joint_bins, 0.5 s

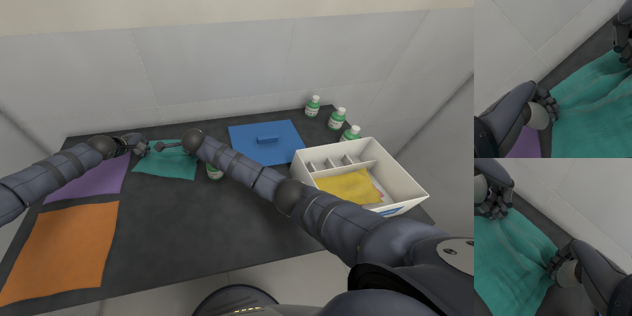R joints 45 1 -49 69 3 -67 51, 664 21 29, 11 6 -99, 99 -2 11, 0, tips 15 41 123, 20 54 125, 4 53 124, -13 50 122, -28 52 109. L joints 69 35 -90 67 55 -29 36, 714 198 26, 14 -9 -99, -96 25 -16, 0, tips 16 -41 122, 21 -55 125, 4 -57 124, -12 -52 122, -27 -54 109. Torso joints 699. Base. Head -15 50. Camera 125 -20 606, 62 -17 -77, -26 -97 0

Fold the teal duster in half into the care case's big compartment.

129 128 129 130 129 125 127 0 128 128 128 128 128 128 128 128 128 128 128 128 128 128 128 131 130 129 132 129 124 128 0 128 128 128 128 128 128 128 129 128 128 128 128 128 128 128 128 128 128 128 128 128
